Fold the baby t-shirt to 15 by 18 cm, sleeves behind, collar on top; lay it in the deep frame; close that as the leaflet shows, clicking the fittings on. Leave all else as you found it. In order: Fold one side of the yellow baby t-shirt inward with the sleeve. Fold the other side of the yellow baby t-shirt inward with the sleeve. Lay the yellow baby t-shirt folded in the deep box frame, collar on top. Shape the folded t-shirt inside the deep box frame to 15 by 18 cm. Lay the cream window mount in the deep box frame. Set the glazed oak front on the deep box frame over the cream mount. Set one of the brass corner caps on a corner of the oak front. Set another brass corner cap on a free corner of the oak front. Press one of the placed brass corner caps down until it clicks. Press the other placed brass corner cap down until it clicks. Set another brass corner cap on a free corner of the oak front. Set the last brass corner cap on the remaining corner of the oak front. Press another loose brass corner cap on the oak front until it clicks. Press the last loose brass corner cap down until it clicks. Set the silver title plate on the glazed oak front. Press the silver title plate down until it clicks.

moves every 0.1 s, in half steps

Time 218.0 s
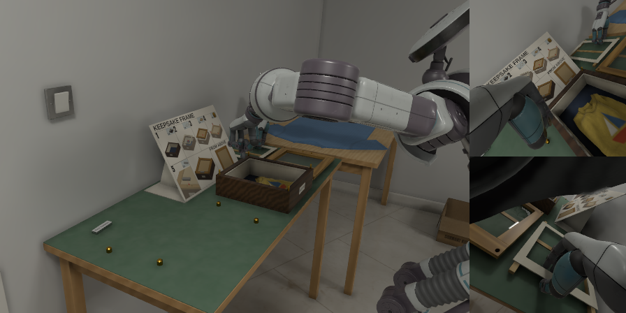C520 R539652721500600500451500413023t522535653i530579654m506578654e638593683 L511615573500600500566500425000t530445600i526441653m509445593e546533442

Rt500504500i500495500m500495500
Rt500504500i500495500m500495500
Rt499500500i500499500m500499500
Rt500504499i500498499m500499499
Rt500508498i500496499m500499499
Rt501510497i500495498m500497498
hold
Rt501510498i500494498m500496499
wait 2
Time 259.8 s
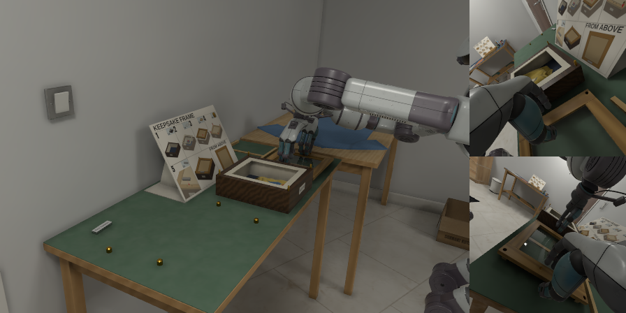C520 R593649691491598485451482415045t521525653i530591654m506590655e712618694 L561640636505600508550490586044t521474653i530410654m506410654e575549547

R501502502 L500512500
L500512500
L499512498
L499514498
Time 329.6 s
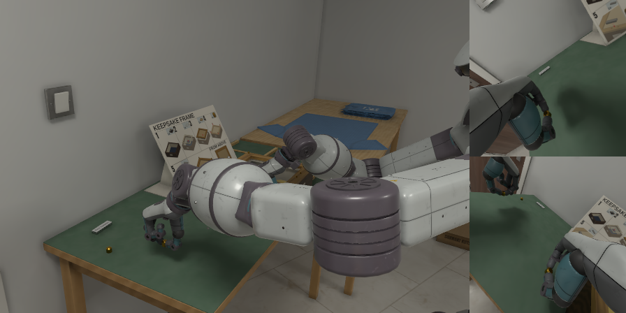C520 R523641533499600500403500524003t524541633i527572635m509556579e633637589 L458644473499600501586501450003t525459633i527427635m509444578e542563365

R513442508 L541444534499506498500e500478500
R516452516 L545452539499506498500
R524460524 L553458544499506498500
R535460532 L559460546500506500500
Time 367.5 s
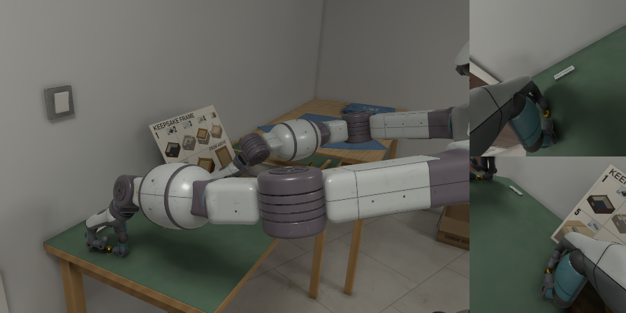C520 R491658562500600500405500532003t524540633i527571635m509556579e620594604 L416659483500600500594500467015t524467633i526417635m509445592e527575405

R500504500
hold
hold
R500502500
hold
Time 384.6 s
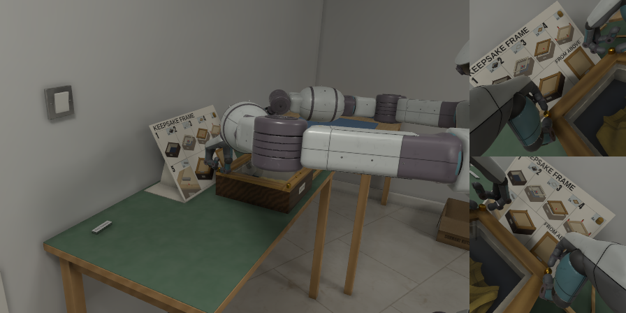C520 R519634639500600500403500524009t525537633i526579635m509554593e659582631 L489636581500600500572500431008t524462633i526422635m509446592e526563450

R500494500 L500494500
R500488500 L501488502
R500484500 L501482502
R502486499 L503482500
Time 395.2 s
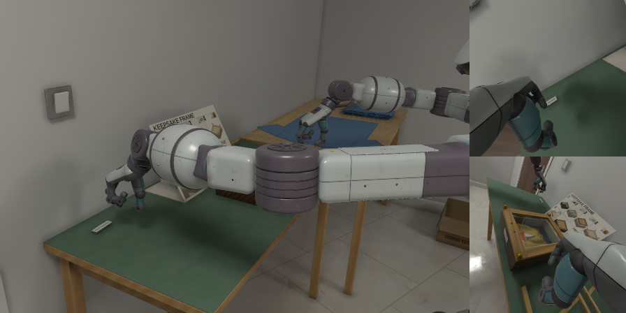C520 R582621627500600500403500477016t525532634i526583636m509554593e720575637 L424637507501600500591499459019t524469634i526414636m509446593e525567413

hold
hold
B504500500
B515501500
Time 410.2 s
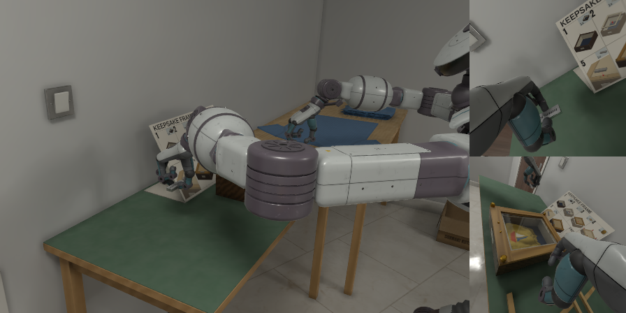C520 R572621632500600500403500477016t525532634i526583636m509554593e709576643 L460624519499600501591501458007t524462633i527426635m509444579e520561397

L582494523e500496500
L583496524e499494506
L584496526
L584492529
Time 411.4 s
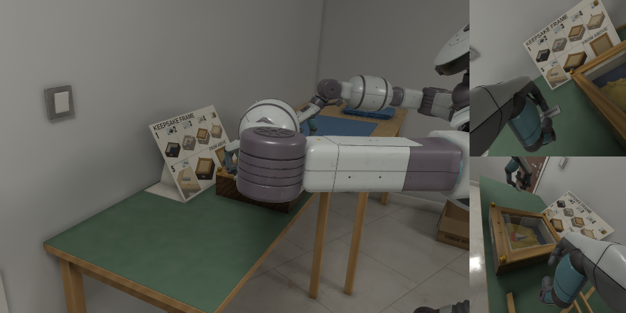C520 R572620632500600500403500477016t525532634i526583636m509554593e709576643 L508622536499600501590501457007t524462633i527426635m509444579e517559410

L573498541e490494559
L574504543e490498566
L574500546e491496567
L573500549e493496573
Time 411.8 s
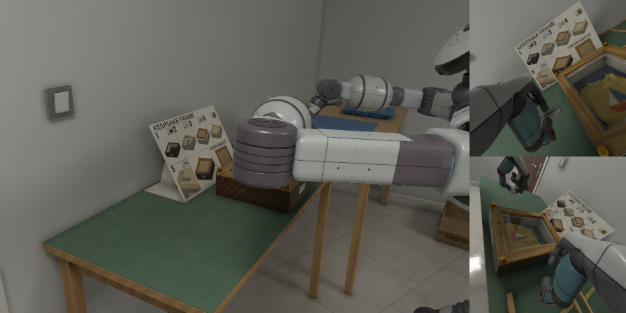C520 R572620632500600500403500477016t525532634i526583636m509554593e709576643 L525622545500600500590500456007t524462633i527426635m509444579e515558423

L575502550500502500500e494500575
L573504551e498498580
L571502553e501500585
L570504554e503498584
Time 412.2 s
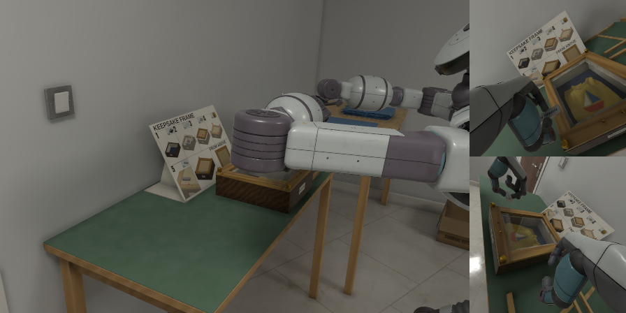C520 R572620632500600500403500477016t525532634i526583636m509554593e709576643 L539622556499600500589501455007t524462633i527426635m509444579e514557439

L567506553e507504586
L562504554e509500582
L560508553499502498500e511504578
L555510554e514508578
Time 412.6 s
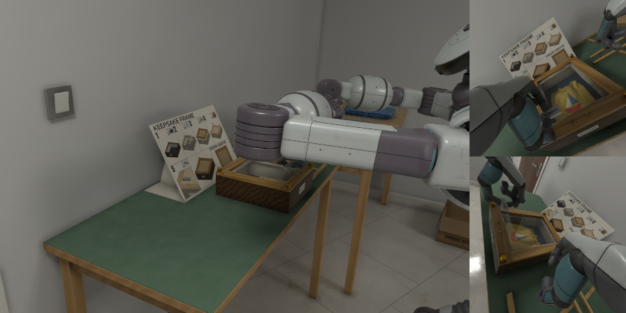C520 R572621632500600500403500477016t525532634i526583636m509554593e709576643 L551623565500600500589501455007t524462633i527426635m509444579e516558456

L551528552e515518573
L545542547e516526567
L525530532503500500500
L510518510
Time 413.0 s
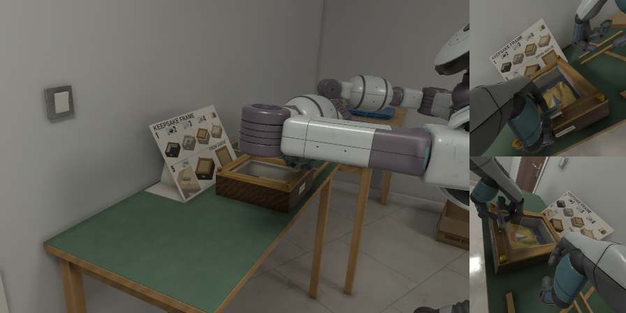C520 R572621632500600500403500477016t525532634i526583636m509554593e709576643 L561630576500600500589500454007t524462633i527426635m509444579e519562470

hold
hold
hold
hold
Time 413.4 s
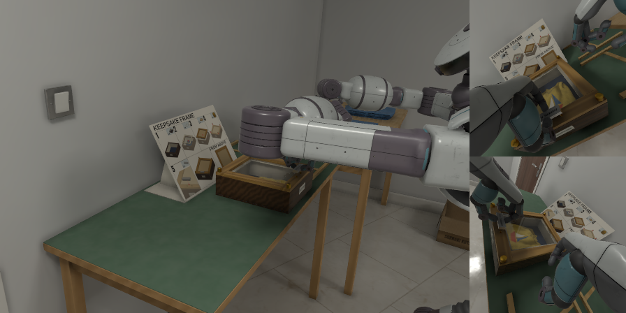C520 R572620632500600500403500477016t525532634i526583636m509554593e709576643 L561630576500600501589500454007t524462633i527426635m509444579e519562469

L501506502
L503510500
L503512500
L502510499
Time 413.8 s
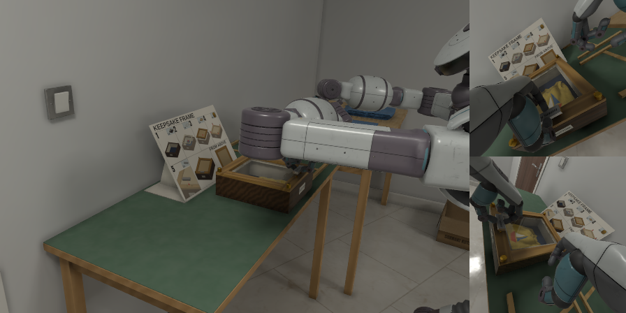C520 R572621632500600500403500477016t525532634i526583636m509554593e709576643 L561631576500600501589500454007t524462633i527426635m509444579e519563470

L501510502500498500500
L501510502
L501508502
hold
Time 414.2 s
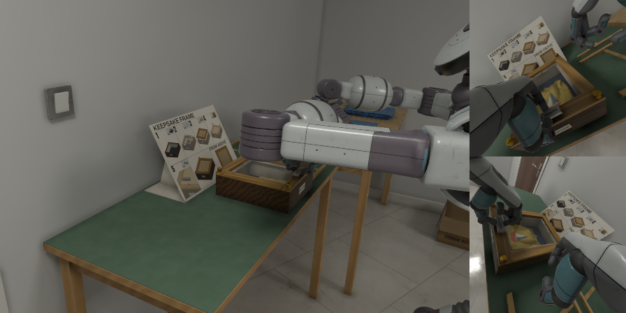C520 R572621632500600500403500477016t525532634i526583636m509554593e709576643 L562633576500600501589500455007t524462633i527426635m509444579e519564470

hold
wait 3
L500502500
hold
L500504500
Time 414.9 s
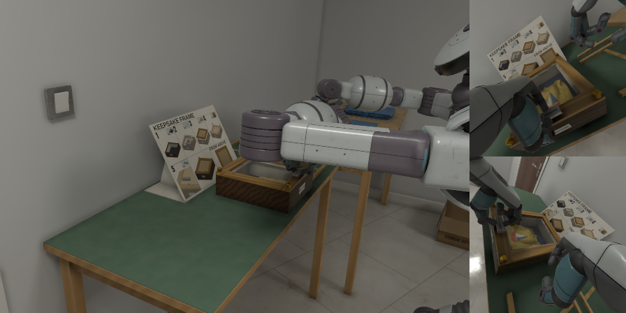C520 R572621632500600500403500477016t525532634i526583636m509554593e709576643 L562634576500600501589500455007t524462633i527426635m509444579e519565470

L500504500
hold
L500502500
L500504500
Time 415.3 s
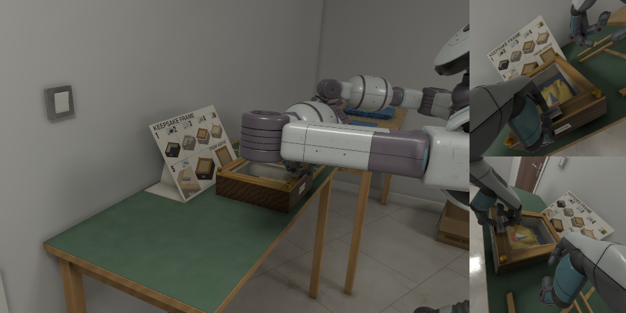C520 R572621632500600500403500477016t525532634i526583636m509554593e709576643 L562634576500600501589500455007t524462633i527426635m509444579e519565470

hold
L500504500
hold
L499504498
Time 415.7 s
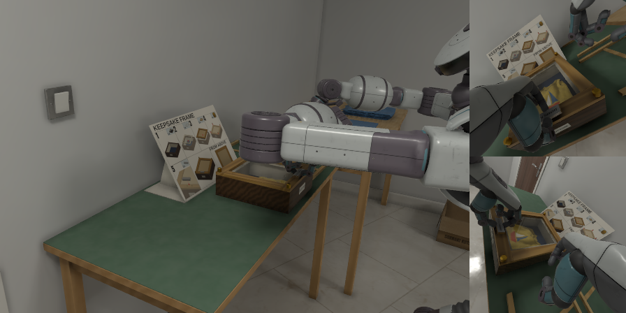C520 R572621632500600500403500477016t525532634i526583636m509554593e709576643 L562635576500600501589500455007t525462633i527426635m509444579e519566471

L499504498
L500504500
hold
L500502500
hold
Lt499496499i501505498
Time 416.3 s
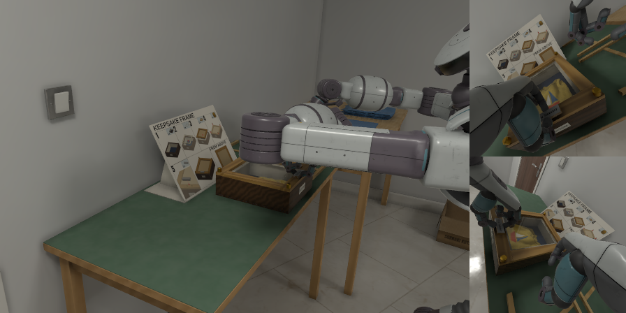C520 R572620632500600500403500477016t525532634i526583636m509554593e709576643 L562636576500600501589500455007t525462633i527426635m509444579e519566470

hold
Lt500497499i501504498
Lt500499500i500501500
Lt501500500i500499500
Lt501501500
Li500499500
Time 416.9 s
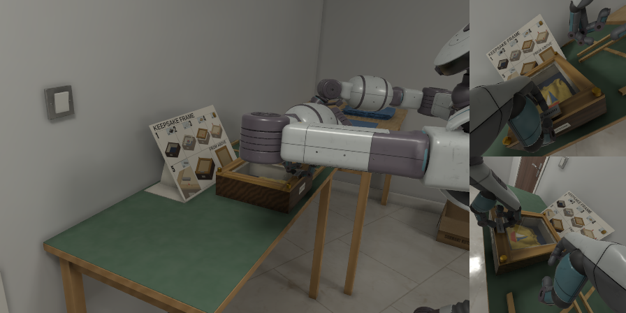C520 R572620632500600500403500477016t525532634i526583636m509554593e709576643 L562636576500600501589500455009t525464633i527425635m509444579e519566471

Lt500502500i500499500
Lt500504500i500497500
Lt500505500i499496500
Lt500502500i499496500
Lt500499500
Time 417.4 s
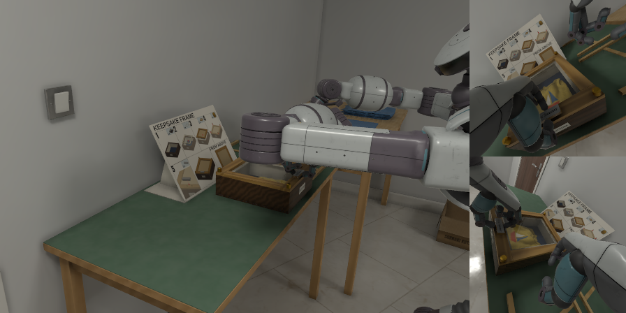C520 R572621632500600500403500477016t525532634i526583636m509554593e709576643 L562636576500600501589500455015t525468633i526422635m509444579e519566470

hold
Lt500498500i500498500m500501503
Lm500501507
Lm500500507
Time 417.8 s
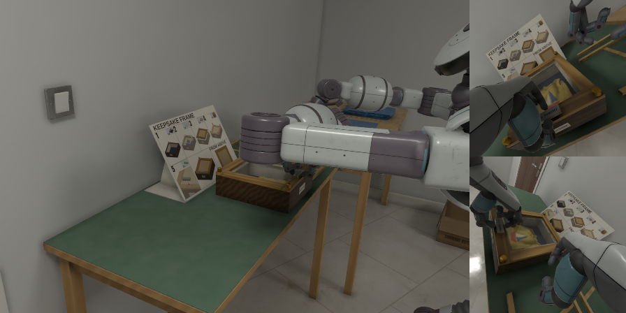C520 R572621632500600500403500477016t525532634i526583636m509554593e709576643 L562636576500600501589500455013t525466633i526420635m509445580e519566470

Lm500500508
Lt499499500m500500507
Lm500501506
hold
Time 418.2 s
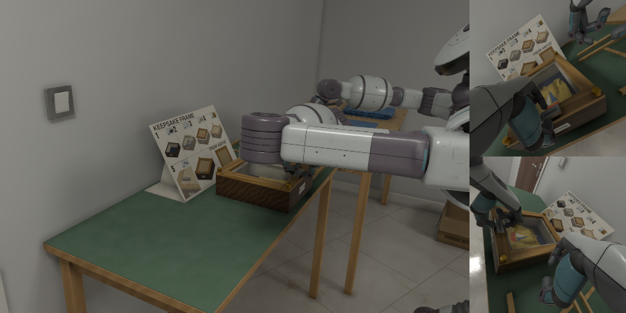C520 R572621632500600500403500477016t525532634i526583636m509554593e709576643 L562636576500600501589500455012t524465633i526419635m509446591e519566470

hold
L501492502m500500501
L502486503e502484506
L502480503
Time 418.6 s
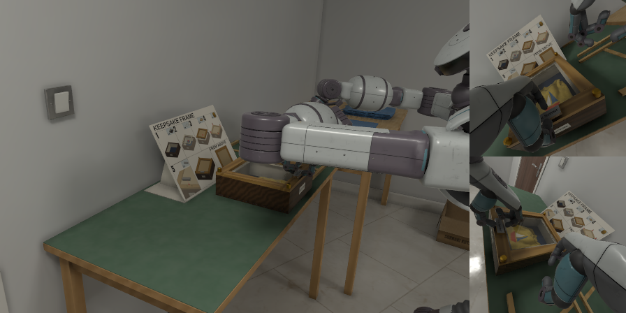C520 R572621632500600500403500477016t525532634i526583636m509554593e709576643 L562634576500600501589500455012t524465633i526419635m509446593e519565471

L504482502
hold
L501496502
hold
hold
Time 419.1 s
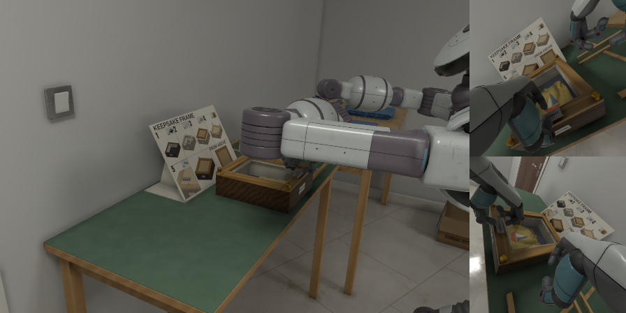C520 R572621632500600500403500477016t525532634i526583636m509554593e709576643 L562632577500600501589500455012t524465633i526419635m509446593e520563471

hold
L502500503t500497500i500503500
L505500507t500496500i500504500
L506502508t500496500i500504500
L504502509i500504500
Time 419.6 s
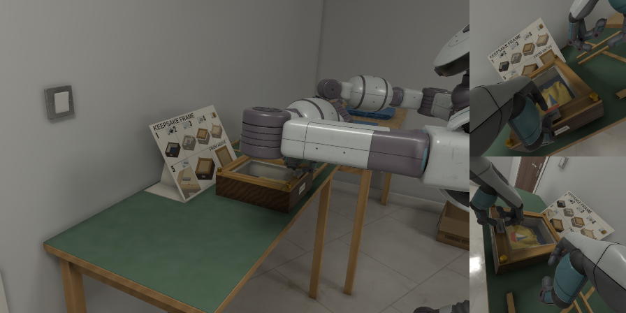C520 R572620632500600500403500477016t525532634i526583636m509554593e709576643 L563632578500600501589500455008t524462633i526422635m509446593e520563473

L504502509t500498500i500504500
L506500508t500498500i500504500
L506500508t500497500i500504500
L506500508t500497500i500504500
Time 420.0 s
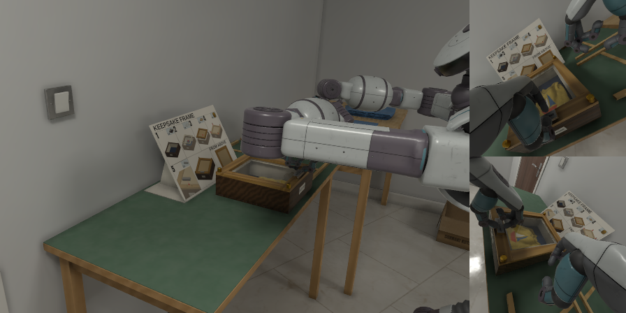C520 R572621632500600500403500477016t525532634i526583636m509554593e709576643 L564632580500600501589500455002t524459633i527427635m509446593e521564475

Lt500496500i500504500
Lt500496500i500505500
Lt500496500i500505500
L500500500t500496500i500505500
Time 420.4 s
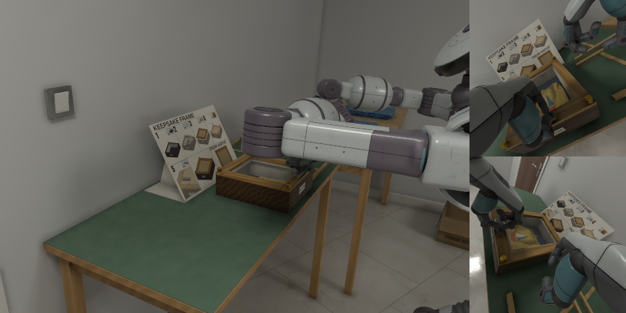C520 R572621632500600500403500477016t525532634i526583636m509554593e709576643 L564632580500600501589500455000t524455633i527431635m509446593e521564475

Lt500496500i500503500
Lt500496500
Lt500499500
Lt501498499i501503499m500500499
Lm500500497
L500504500m500501496
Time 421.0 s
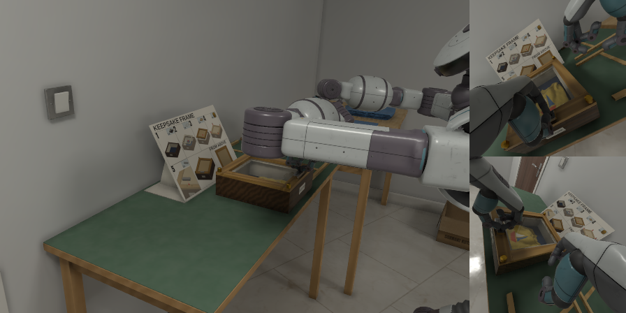C520 R572621632500600500403500477016t525532634i526583636m509554593e709576643 L564632580500600501589500455000t524452634i528435636m509446592e521564475

L500514500i500502499m500500496
L500520500m500500496
L500520500t500498499
L500522500t501496498i501504498
